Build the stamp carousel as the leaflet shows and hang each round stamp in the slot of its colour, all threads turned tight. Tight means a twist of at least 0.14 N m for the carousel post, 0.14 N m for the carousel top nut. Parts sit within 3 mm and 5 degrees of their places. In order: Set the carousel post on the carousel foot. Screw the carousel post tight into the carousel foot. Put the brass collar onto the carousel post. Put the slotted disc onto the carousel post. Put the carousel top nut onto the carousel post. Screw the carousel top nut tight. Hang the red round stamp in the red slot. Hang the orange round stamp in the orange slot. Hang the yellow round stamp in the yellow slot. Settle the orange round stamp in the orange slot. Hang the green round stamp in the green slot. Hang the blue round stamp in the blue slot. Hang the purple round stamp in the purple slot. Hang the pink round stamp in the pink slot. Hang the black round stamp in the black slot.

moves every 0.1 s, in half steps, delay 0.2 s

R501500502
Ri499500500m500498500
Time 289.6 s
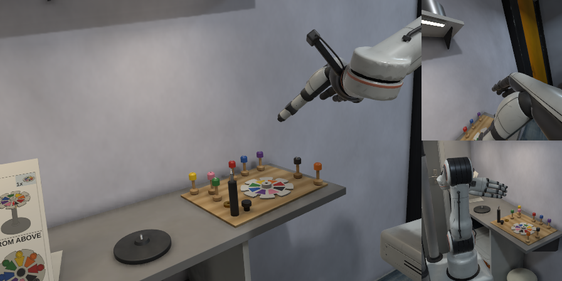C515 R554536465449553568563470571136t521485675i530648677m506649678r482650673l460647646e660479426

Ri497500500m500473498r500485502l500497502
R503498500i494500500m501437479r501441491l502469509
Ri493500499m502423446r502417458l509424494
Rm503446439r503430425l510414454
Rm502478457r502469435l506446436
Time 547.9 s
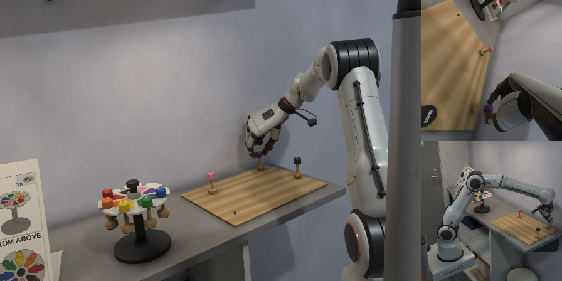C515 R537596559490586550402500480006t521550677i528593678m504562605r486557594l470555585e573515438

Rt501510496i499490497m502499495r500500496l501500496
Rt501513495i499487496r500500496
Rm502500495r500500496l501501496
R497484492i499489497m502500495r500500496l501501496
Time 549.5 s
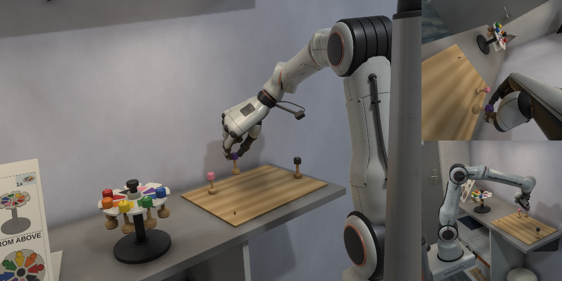C515 R510584520476586544413501451004t521553676i522593677m510563589r486560580l469559572e569505412

R444484412496480498500
R444484414496480498500
R444484414496480500500
R444484414496480500500
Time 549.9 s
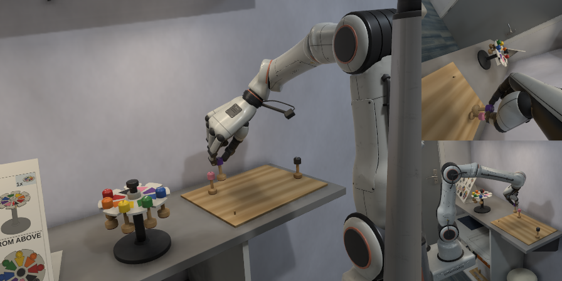C515 R498581501472587540421502439004t520553675i522593677m510564589r485561579l469559572e569503403

R445482415497480501500t499511497i502488497
R445484417497480501500
R443484416496480500500
R444484419496482500500
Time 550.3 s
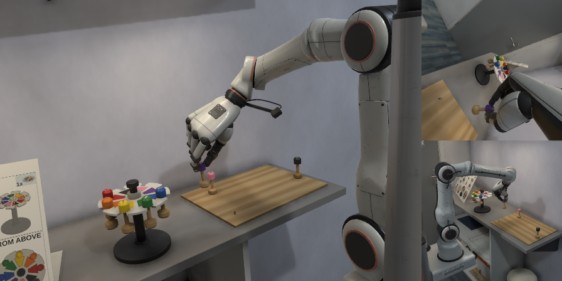C515 R483578480466588534432502427004t518553676i522592677m510564589r485561579l469559572e571503396

R446486424497484501500
R449490436497488503500
R454494450497492503500
R463498464
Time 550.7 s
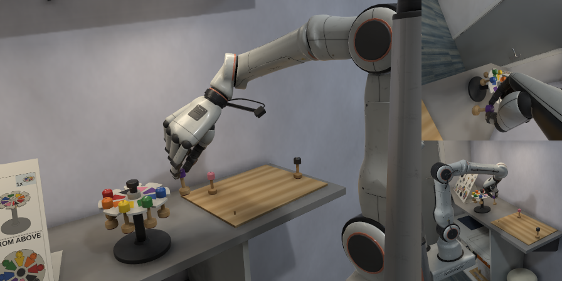C515 R473575465464588530439501421004t518553676i522592677m510564589r485561579l469559572e572503393

R475498476
R490498489
hold
hold
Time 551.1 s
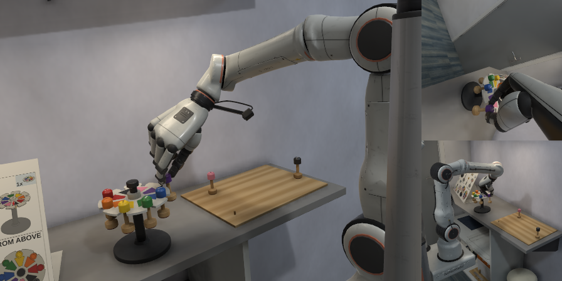C515 R467575460463588528440500420004t518553676i522592677m510564589r485561579l469559572e572503393

hold
R500500500
Rt502514495i502485496
R493500490t502516495i502483496
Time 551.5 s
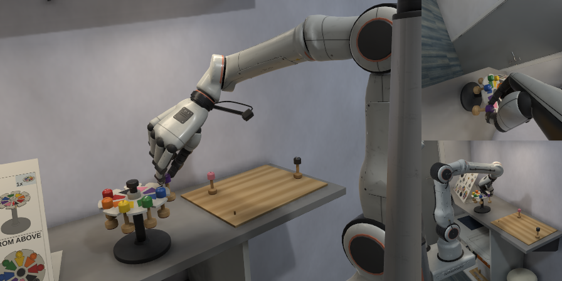C515 R467575460462588528440500420004t518553676i522592677m510564589r485561579l469559572e572503393

R486500481i503483495
R481500479t502516495
R480498480500502500500i502483495
R488498482500508500500
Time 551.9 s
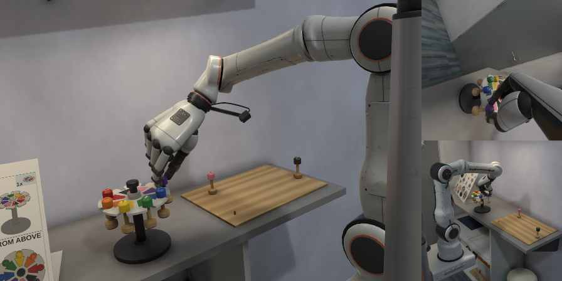C515 R463576456463588528440500420004t518553676i524591677m510564589r485561579l469559572e572503393

R498498484499516502500
R505498483501524503500
R508498477501532503500
R508498473499536502500t503518494
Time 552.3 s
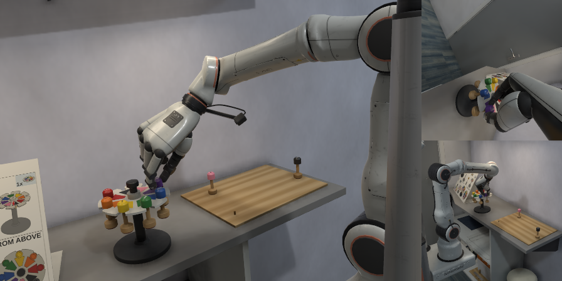C515 R463576453468588534429500430004t517552676i523591677m510564589r485561579l469559572e576503389

R508498473499536502500
R505498474502538501500
R502498475502536501500
R500498474501536503500
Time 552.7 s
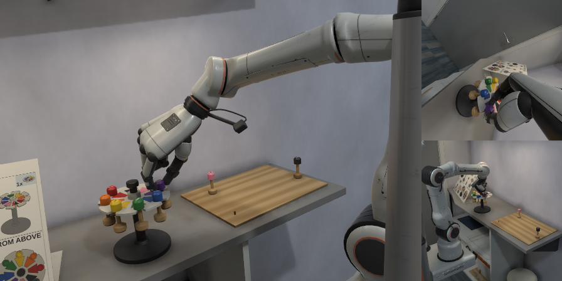C515 R464576449477589540413501450004t517552676i523591677m510564589r485561579l469559572e587504382

R498498475501534503500
R497498477502532501500
R495498481500530500500
R496500485501524503500
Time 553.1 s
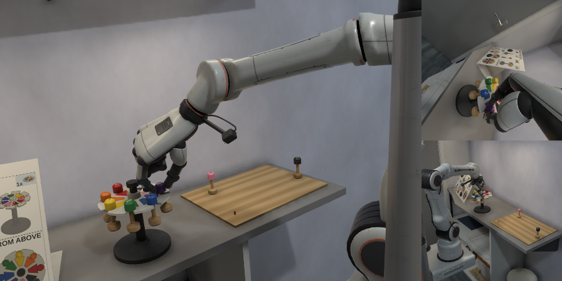C515 R465576443490589545403501477004t517552676i523591677m510564589r485561579l469559572e594506382

R497502492501514503500
R498502495502506501500
hold
hold
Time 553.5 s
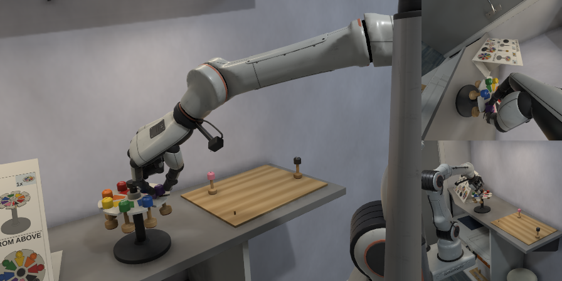C515 R464576441494588546401500487004t517552676i523591677m510564589r485561579l469559572e596506384

hold
R501504503
R504508502t505518494i502485495
hold
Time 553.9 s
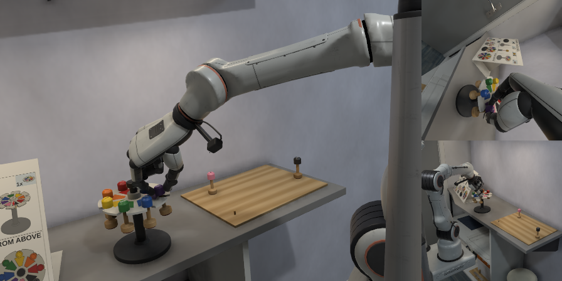C515 R464577441494588547401500487004t517552676i523591677m510564589r485561579l469559572e596506384

hold
hold
Rt504517494i501486496
Rt502508497i501493498
R499500502500502500500t500499500i501500500
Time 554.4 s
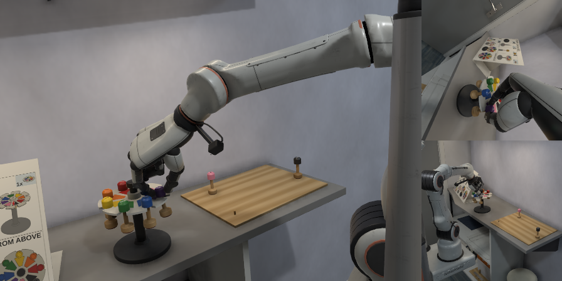C515 R465577441494588547401500487004t517552676i523591677m510564589r485561579l469559572e596506384

R499500502500504500500i500501500
R500500500500504500500t500499500i500502500
R500500500500504500500t500499500i499503500
R501498503500504500500t500498500i500504500
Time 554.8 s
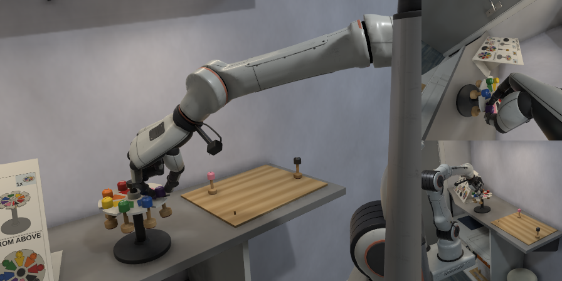C515 R464577441495588547401500489007t517550676i523592677m510564589r485561579l469559572e596506384

R502484505t500497500i500504500
R506472511
R515470531i500499500m500500501r501500501l500500501
R522480553t502493500i499499500m500499507r501499502l499499502
